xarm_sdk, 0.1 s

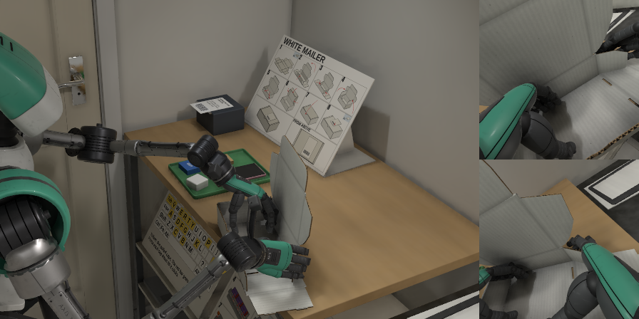R 601 -203 885, 20 85 -50, 89 -36 -26, 96, tips 15 -36 106, 21 129 107, 4 130 108, -12 130 105, -31 125 83. L 618 -81 853, -4 -28 -96, -96 29 -5, 67, tips 15 -6 125, 21 -88 125, 4 -88 125, -12 -89 122, -27 -88 109. Base. Camera -12 -1390 1834, 36 80 -48, 92 -40 2
right.set_servo_cartesian([601.0, -202.6, 884.6, -152.1, -55.8, 44.2])
right.set_gripper_position(850)
right.move_thumb(15.1, -36.0, 106.3)
right.move_index(21.4, 129.3, 107.0)
right.move_middle(3.8, 130.4, 108.0)
right.move_ring(-12.5, 130.5, 104.7)
right.move_little(-30.7, 125.3, 83.1)
left.set_servo_cartesian([618.4, -81.2, 852.5, -177.2, -16.0, -107.8])
left.set_gripper_position(591)
left.move_thumb(14.8, -6.0, 124.5)
left.move_index(20.8, -87.7, 125.4)
left.move_middle(4.1, -87.8, 125.2)
left.move_ring(-12.4, -88.6, 121.5)
left.move_little(-27.1, -88.3, 109.4)
base.move(0.0, 0.0, 0.0)

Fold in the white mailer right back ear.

right.set_servo_cartesian([600.7, -202.3, 884.3, -152.1, -55.8, 44.2])
right.set_gripper_position(846)
right.move_thumb(15.3, -36.0, 106.2)
right.move_index(21.6, 129.3, 106.9)
right.move_middle(3.9, 130.5, 108.4)
right.move_ring(-12.5, 130.5, 104.8)
right.move_little(-30.5, 125.3, 83.2)
left.set_servo_cartesian([617.5, -80.4, 834.9, -177.3, -16.0, -107.7])
left.set_gripper_position(593)
left.move_thumb(14.8, -6.3, 124.6)
left.move_index(20.8, -87.5, 125.4)
left.move_middle(4.1, -87.6, 125.2)
left.move_ring(-12.4, -88.7, 121.5)
left.move_little(-27.7, -91.0, 108.5)
